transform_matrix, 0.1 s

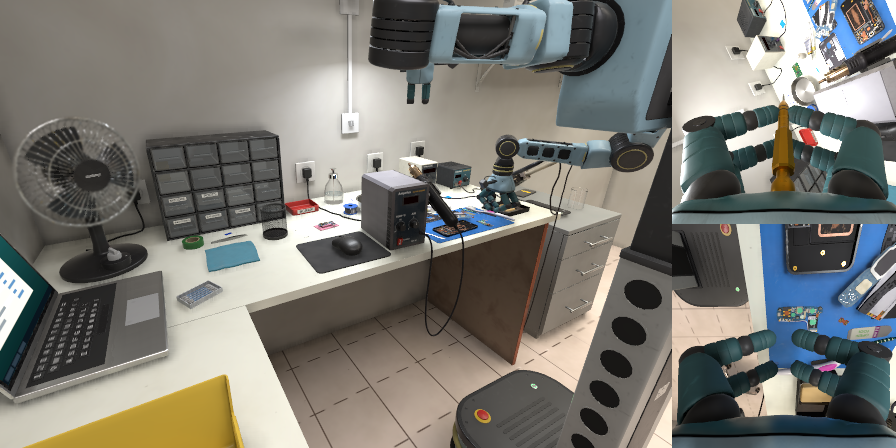R 388 -108 795, 0 0 -100, 100 1 0, 13, tips 19 -14 109, 19 15 109, -19 14 109, -19 -14 109. L 459 200 1170, 55 -42 -72, -57 44 -69, 4, tips 19 10 109, 19 -11 109, -19 -5 108, -19 6 107. Base. Camera -335 847 1214, 83 -41 -39, -45 -89 -2
right matrix: -0.008 1.000 -0.001 0.388 1.000 0.008 -0.001 -0.108 -0.001 -0.001 -1.000 0.795; gripper: 0.013; thumb: 0.019 -0.014 0.109; index: 0.019 0.015 0.109; middle: -0.019 0.014 0.109; ring: -0.019 -0.014 0.109
left matrix: -0.605 -0.573 0.553 0.459 -0.796 0.435 -0.421 0.200 0.000 -0.695 -0.719 1.170; gripper: 0.004; thumb: 0.019 0.010 0.109; index: 0.019 -0.011 0.109; middle: -0.019 -0.005 0.108; ring: -0.019 0.006 0.107
base: 0.000 0.000 0.000

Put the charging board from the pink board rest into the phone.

right matrix: 0.019 1.000 0.003 0.388 1.000 -0.019 0.005 -0.108 0.005 0.003 -1.000 0.807; index: 0.019 0.014 0.109
left gripper: 0.000; thumb: 0.019 0.005 0.106; index: 0.019 -0.002 0.103; middle: -0.019 0.000 0.104; ring: -0.019 0.000 0.104
